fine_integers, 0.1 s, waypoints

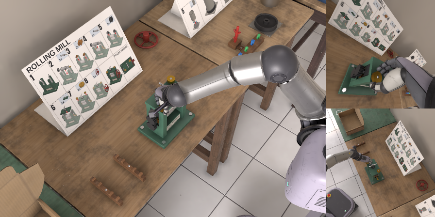R 538 -181 192, 0 -1 -100, 59 -81 1, 34, tips 12 16 104, 18 63 106, 4 63 106, -11 63 102. Base. Camera 350 571 1241, 14 -57 -81, -97 -24 0
53788,-18128,19182,29792,9678,-43,3447,1214,1591,10447,1817,6268,10577,356,6329,10577,-1052,6321,10231,0,0,0

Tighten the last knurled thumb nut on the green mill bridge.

53450,-18000,19120,22471,21912,-52,3474,1223,1627,10454,1818,6347,10575,357,6399,10576,-1050,6328,10228,-16,-2,1
